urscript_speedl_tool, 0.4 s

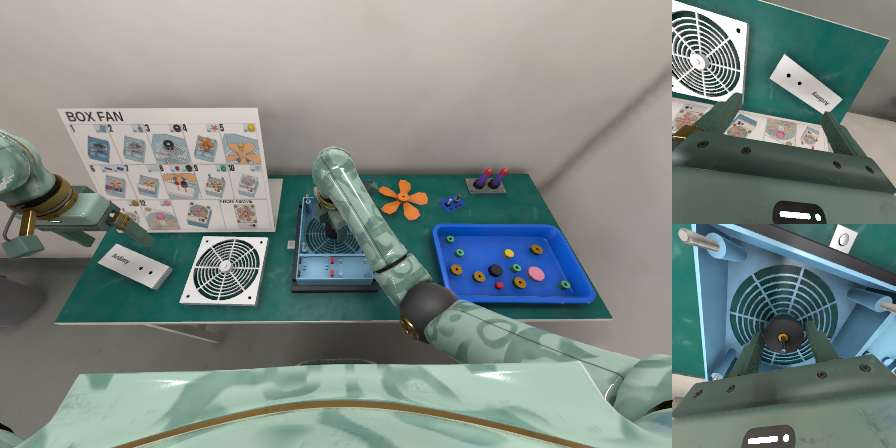R -4 531 317, 0 100 0, 50 0 -87, 58. L -436 421 224, 0 100 0, -100 0 0, 110. Base. Camera 563, 0 85 53, 100 0 0

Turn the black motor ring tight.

speedl(in_tool([0.002, 0.001, 0.001, 0.01, 0.00, -2.13]), a=5) # right
rq_move(121) # right
speedl(in_tool([0.000, 0.000, 0.000, 0.00, 0.00, 0.00]), a=5) # left
rq_move(0) # left
set_base([0.000, 0.000, 0.000])
